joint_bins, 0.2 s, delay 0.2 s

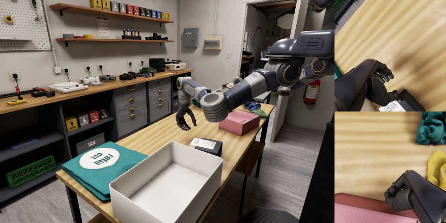R joints 22 57 -66 60 59 -79 43, 552 -78 862, -50 34 -79, 83 -5 -55, 0, tips 14 40 124, 22 48 125, 4 49 125, -13 51 121, -28 53 109. L joints 67 66 -80 81 65 -99 33, 425 370 917, -60 -21 -77, -71 -30 64, 30, tips 15 -24 124, 21 -69 125, 4 -69 126, -12 -70 122, -27 -72 109. Torso joints 615. Base. Camera -311 983 1336, 80 -50 -33, -53 -85 -1

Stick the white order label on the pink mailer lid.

128 128 128 128 128 128 128 0 128 128 128 128 128 128 128 128 128 128 128 128 128 128 128 140 135 120 122 141 131 127 81 128 128 128 128 128 128 128 128 128 128 128 128 128 128 128 128 128 128 128
